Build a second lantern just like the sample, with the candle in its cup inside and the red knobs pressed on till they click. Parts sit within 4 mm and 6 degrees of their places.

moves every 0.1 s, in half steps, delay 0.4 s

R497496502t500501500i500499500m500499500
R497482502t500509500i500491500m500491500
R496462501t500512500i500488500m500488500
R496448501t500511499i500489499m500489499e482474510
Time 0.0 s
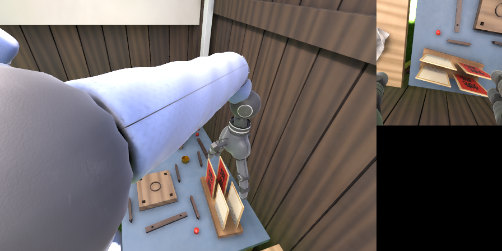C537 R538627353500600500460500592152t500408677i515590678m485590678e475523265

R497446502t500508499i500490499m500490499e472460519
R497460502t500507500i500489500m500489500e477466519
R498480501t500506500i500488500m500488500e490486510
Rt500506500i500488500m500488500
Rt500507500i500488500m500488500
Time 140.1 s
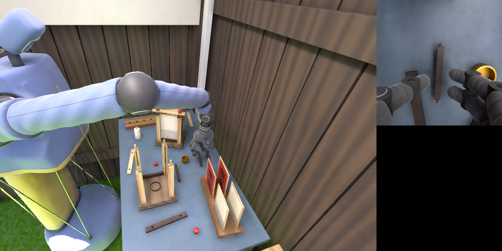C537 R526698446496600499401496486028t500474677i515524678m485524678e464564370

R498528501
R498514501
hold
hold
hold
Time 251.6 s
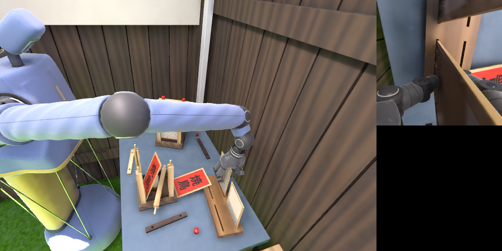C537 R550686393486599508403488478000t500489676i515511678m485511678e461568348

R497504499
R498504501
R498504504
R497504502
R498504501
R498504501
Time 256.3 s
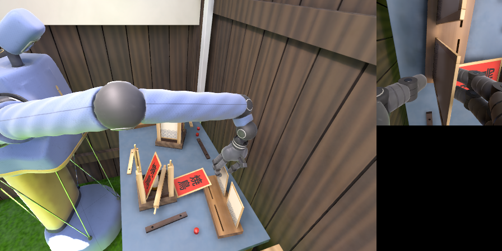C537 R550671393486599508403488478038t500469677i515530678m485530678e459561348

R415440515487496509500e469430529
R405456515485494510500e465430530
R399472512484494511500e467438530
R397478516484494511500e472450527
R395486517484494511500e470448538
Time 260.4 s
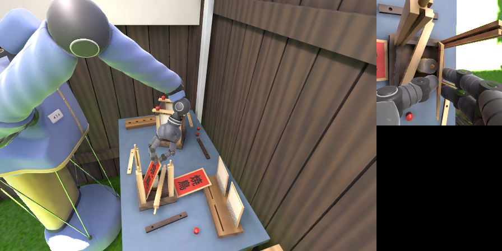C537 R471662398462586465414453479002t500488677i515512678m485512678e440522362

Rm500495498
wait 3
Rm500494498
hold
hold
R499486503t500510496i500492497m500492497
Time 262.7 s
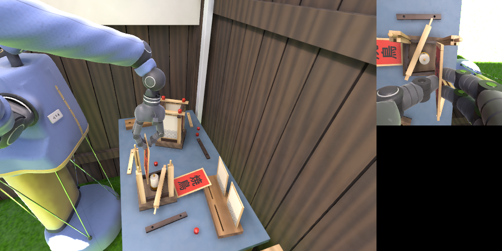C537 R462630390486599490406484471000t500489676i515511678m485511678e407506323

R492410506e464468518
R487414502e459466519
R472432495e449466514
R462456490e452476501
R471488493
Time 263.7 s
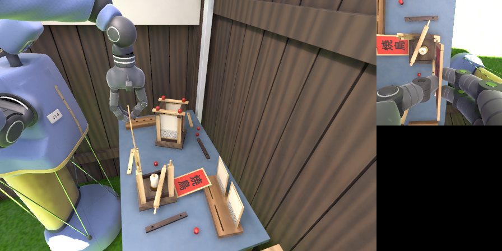C537 R451596386494600498405494470000t500489676i515511678m485511678e378500308

hold
R499500498500502500500
R501504497500504500500
R499506498
R497506502
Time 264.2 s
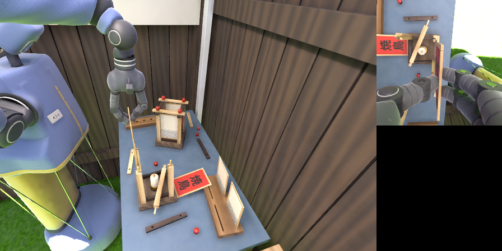C537 R451597386493600498405493470000t500489676i515511678m485511678e379500307

R497506502
R497508502
R497508502
R498508504
R498508504
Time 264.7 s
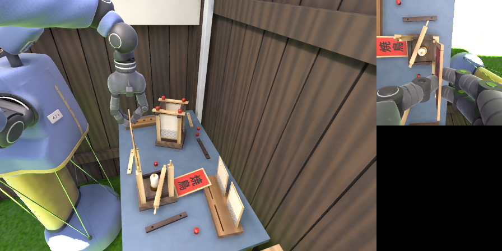C537 R452599385493600498404493472000t500489676i515511678m485511678e380501306

R497508502
R497506502
R497506502
R498506501
R499508503
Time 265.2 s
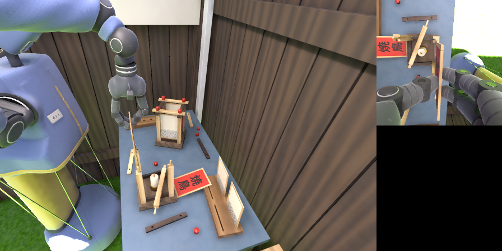C537 R452602385493600498404493472000t500489676i515510678m485511678e381503306

R498508504
R497506502
R497502502
hold
hold
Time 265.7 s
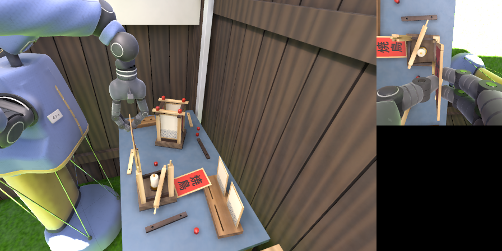C537 R452605385493600498404493472000t500489676i515511678m485511678e383504305

hold
R499502503
R499506503
R498504501e499502498
R497502502
R497502502
R497504502
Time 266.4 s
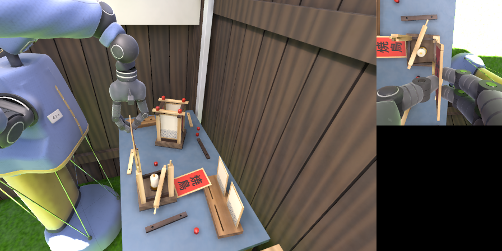C537 R452606385493600498404493472000t500489676i515511678m485511678e383505304

R497506502
R498506504
R498504504
R497504502
hold
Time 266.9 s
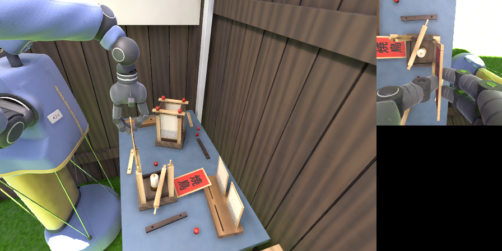C537 R452608385493600498404493472000t500489676i515511678m485511678e383505304

hold
hold
hold
R499512503
R501530504
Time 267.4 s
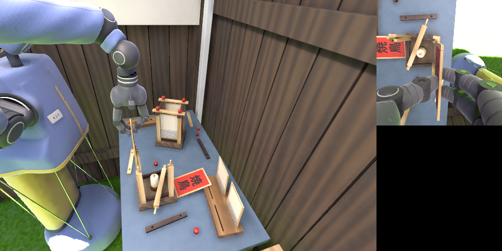C537 R451610385493600498404493472000t500489676i515510678m485511678e384506303

R501546504
R498554504e524522488
R495558503e529532482
R496558505e545554471
R497558502e545554471
R498560501
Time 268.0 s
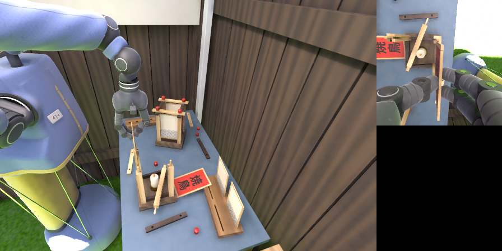C537 R452616385493600498404493472000t500489676i515510678m485511678e388509302

R495558503
R495558503
R497558502e526530492
R498558501e525528495
R499550503
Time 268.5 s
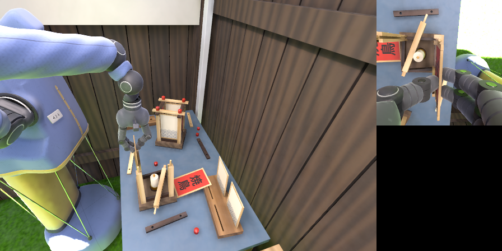C537 R452633385493600498404493472000t500489676i515510678m485511678e398518298

R498542501
R497528502
R497518502
hold
R497500502
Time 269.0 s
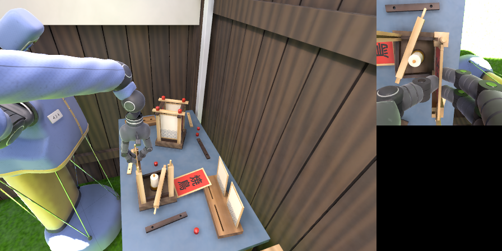C537 R452649386493600498404493472000t500489676i515510678m485511678e406525298

hold
Rt500509496i500491496m500491497
Rt500507497i500493497m500493497
Rt500502499i500498499m500498499
Rt500499500i500501500m500501500
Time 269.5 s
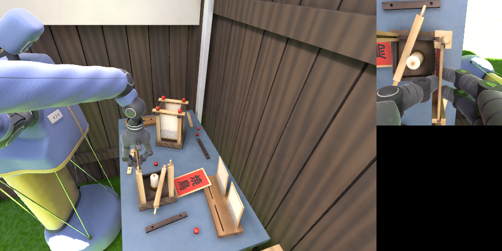C537 R452654386493600498404493472000t500489676i515510678m485511678e408528297

Rt500498500i500502500m500502500
Rt500497500i500503500m500503500
Rt500496500i500504500m500505500
Rt500493500i500507500m500507500
Rt500494500m500505500
hold
Rt500498500
hold
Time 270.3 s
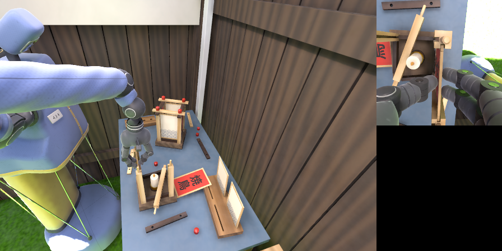C537 R452654386493600498404493472006t500485676i515514678m485514678e408528297

hold
R498476504t500492500i500509500m500509500
R499452503t500490500i500510500m500510500e476480500
R500434500499508498500m500509500e468472500
R499430498497518499500e468474500
R502444496494526499500
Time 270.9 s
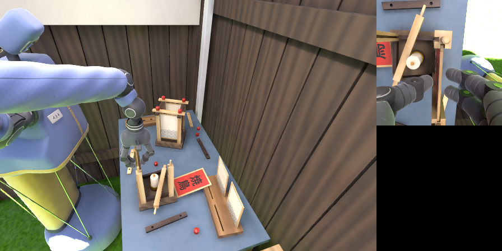C537 R452654386493600498404493472018t500479676i515519678m485519678e408528297

R507464495494534499500i500501500
R508476494494538499500
R507482493494538499500
R504484492493536500500e500492507
R504486492493536500500e501492509
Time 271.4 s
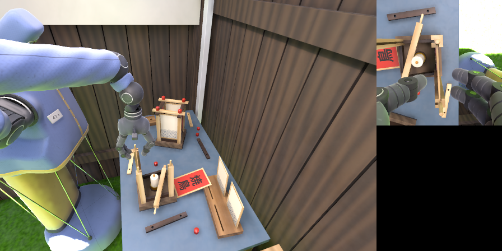C537 R452639385494600497402494484037t500469677i515529678m485529678e401521298

R505486494493536500500e503496508
R505488494494536502500e506500505
R505490494494538502500e506500505
R505492494494538502500
R505492494494536502500
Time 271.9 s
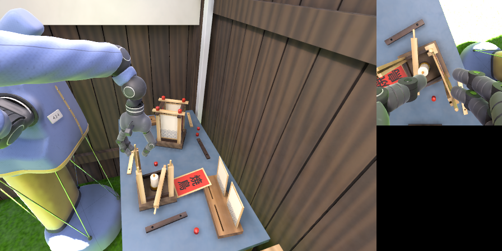C537 R454634382493600494402494519038t500469677i515530678m485530678e400519299

R507490493494536502500
R507492493494536502500
R505494494495536503500e505498504
R505494494495538503500e494480516
R507494493495538503500e493478517
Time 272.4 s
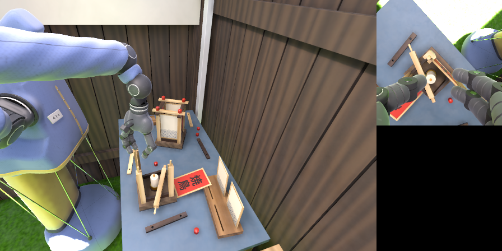C537 R456632380489599492415495552038t500469677i515530678m485530678e402519301

R505494494495536503500e499496506
R506498491495536503500e507510495
R508500490496538505500e509514492
R506498491498538504500
R504498492498536504500
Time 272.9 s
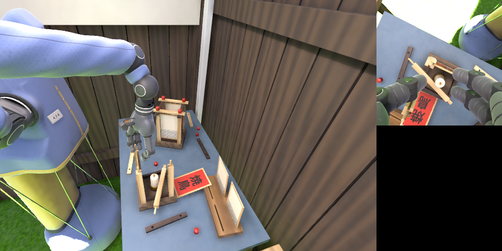C537 R459631377483598492439496579038t500469677i515530678m485530678e402516304

R504498492496536505500
R507500493496536505500
R507502493499536506500e506520484
R506502491499538506500e502520479
R506502491499538506500e503524476
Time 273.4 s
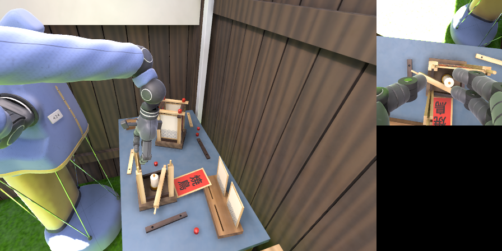C537 R461631374477597497474496596038t500469677i515530678m485530678e404520302

R504502492499536506500e502528474
R504504492501536504500e499530471
R506504491501538504500e498530470
R506506491502538506500e497532468
R506508491502536506500
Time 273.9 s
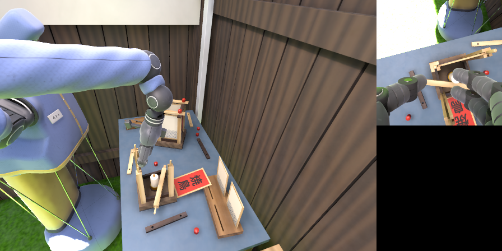C537 R463632372472596504506497600038t500469677i515530678m485530678e404524298

R506508491501536504500
R504508492502536503500
R504510492503536505500
R505510489503538505500
R505512489503538505500e479542459
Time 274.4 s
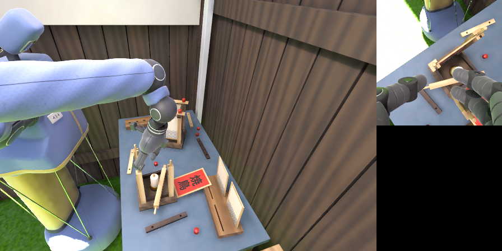C537 R465634369470594515540498592038t500469677i515530678m485530678e403532290

R503514491505536504500e476544458
R504516492504536502500e475548457
R504518492504538502500e477560453
R503520491505538504500e476568451
R503526491505538504500
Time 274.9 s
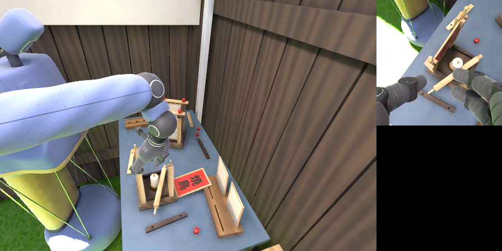C537 R467638366473592527570499572038t500469677i515530678m485530678e399542279

R503528491506536501500
R504530492506536501500
R504536492506538501500
R503544491506538501500e461560461
R502554492506536501500e460558464
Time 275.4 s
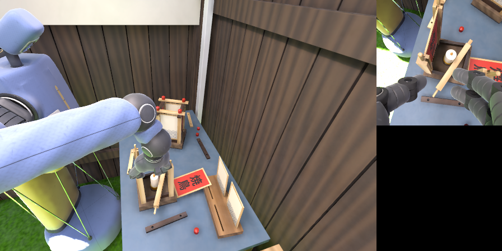C537 R469644363482590539590500543038t500469677i515530678m485530678e393557267

R502574492507534500500e463562467
R503592493506532498500e469564473
R501600494503522498500e482556481
R497600499502510499500
R498582501
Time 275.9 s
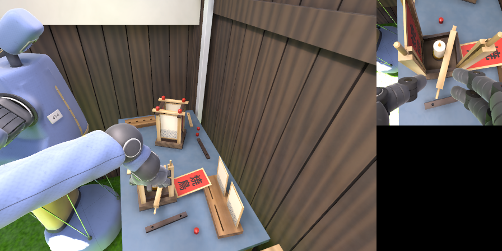C537 R471656361495588547600501509038t500469677i515530678m485530678e384572258

R498560501e502540492
R497530502e501532494
hold
hold
hold
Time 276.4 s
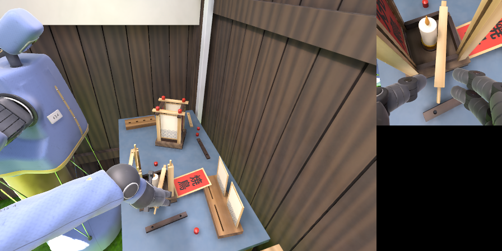C537 R472681360503586550600501493038t500469677i515530678m485530678e382584254

hold
hold
R500496500
hold
hold
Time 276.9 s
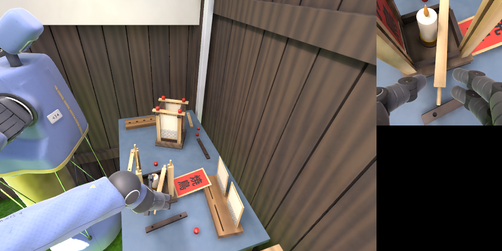C537 R472685360503586550600500493038t500469677i515530678m485530678e382588253

hold
R501510509
R501524516500502500500
R501530519e514522503
R499528520499502498500e509528499
R500524517e511524502
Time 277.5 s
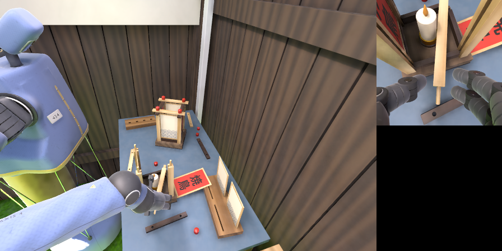C537 R472685360503586550600500493038t500469677i515530678m485530678e382588253

R499518513e507514500
R498508508
hold
R498496501
hold
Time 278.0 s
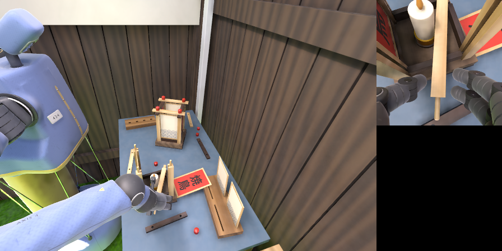C537 R473693364504587550600500492038t500469677i515530678m485530678e386592254

Rt500504500i500496500m500496500
Rt500505500i500495500m500495500
Rt500505500i500495500
Rt500505500i500495500m500495500
Rt500505500i500495500m500495500
Rt500505500i500495500m500495500
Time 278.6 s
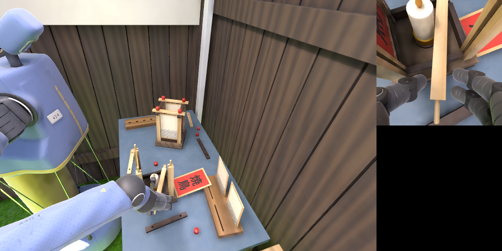C537 R473694365504587550600500492037t500470676i515529678m485529678e387593254

Rt500505500i500495500m500495500
Rt500502500i500495500m500495500
Rt500503499i500498499m500498499
Rt500510496i500493497m500494497
Rt500516493i500489495m500489495
